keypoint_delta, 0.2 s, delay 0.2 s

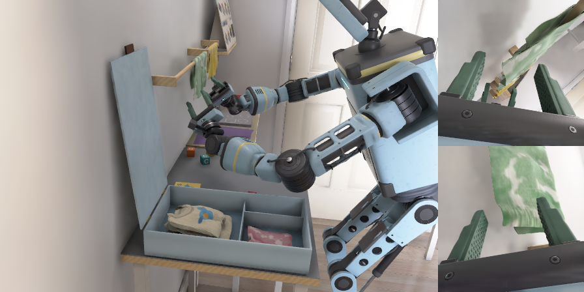R -37 370 1552, -58 -56 -59, 74 -67 -9, 60. L -68 377 1350, -41 -54 74, 73 -68 -10, 60. Base. Camera 648, 1 38 92, 100 -4 0

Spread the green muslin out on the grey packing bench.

R500500500511490499489510501 L500500500489510501511490498 B500500500
